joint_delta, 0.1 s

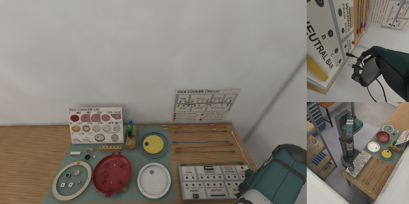R joints 47 79 104 -65 -67, 421 -420 86, 1 -81 -58, 100 1 0, 1, tips 18 35 107, 21 55 108, 7 45 63. Torso joints 866. Base. Camera 24 181 1026, 74 8 -66, 10 -99 0

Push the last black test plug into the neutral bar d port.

R499500500500500499t501510495i500489492m500500500 B500500500
